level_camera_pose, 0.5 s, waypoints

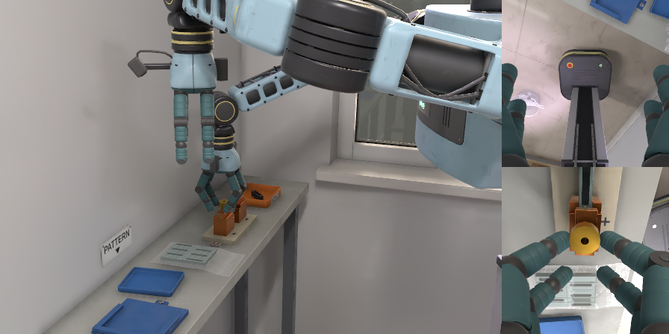R -64 529 1390, 0 100 0, 96 0 -29, 22, tips 19 -19 132, 19 19 131, -19 19 131, -19 -20 131. L -81 258 933, 0 100 0, -8 0 100, 112, tips 19 66 131, 19 -66 131, -19 -66 131, -19 66 131. Base. Camera 618, 0 30 95, 100 -1 0
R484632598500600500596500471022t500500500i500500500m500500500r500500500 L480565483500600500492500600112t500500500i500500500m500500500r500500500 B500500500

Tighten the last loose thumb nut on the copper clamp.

R486632597500600500599500510004t500522490i500470485m500470485r500531485
